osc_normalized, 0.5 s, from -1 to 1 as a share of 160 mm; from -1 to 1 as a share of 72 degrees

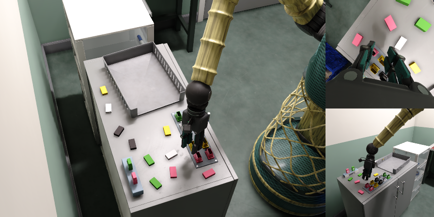R 796 -167 90, 19 17 -97, 13 -98 -15, 36. Base. Camera 1398 350 1264, -41 -47 -78, -77 64 2

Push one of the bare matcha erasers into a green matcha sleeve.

[0.365, -0.284, -0.022, 0.114, -0.195, 0.440, 0.35, 0.000, 0.000, 0.000]
